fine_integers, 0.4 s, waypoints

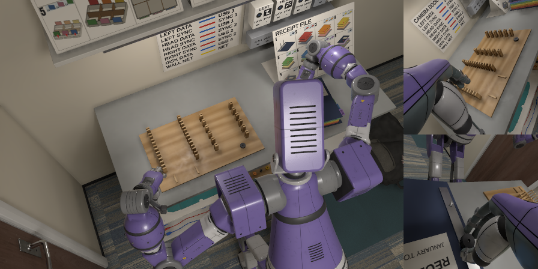R 522 -300 86, 1 1 -100, -63 77 0, 24, tips 13 27 124, 23 66 125, 6 65 124, -11 43 56. L 240 421 255, 0 0 -100, -86 50 0, 96, tips 15 12 123, 21 -106 124, 4 -106 125, -13 -107 122. Base. Camera -198 367 1432, 45 -12 -89, -32 -95 -4
52200,-30040,8639,-10563,29494,77,2420,1330,2655,12400,2346,6606,12548,561,6545,12437,-1076,4268,5569,24020,42058,25497,15627,-27237,-3,9600,1506,1203,12307,2109,-10571,12421,397,-10624,12529,-1254,-10690,12154,0,0,0

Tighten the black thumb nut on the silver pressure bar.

52168,-30057,8625,-22332,22057,-23,2562,1423,2640,12383,2346,6691,12547,611,6694,12487,-974,4059,6322,24019,42048,25501,15621,-27238,10,9600,1502,1199,12308,2111,-10567,12423,397,-10621,12530,-1255,-10690,12154,-3,-7,-1
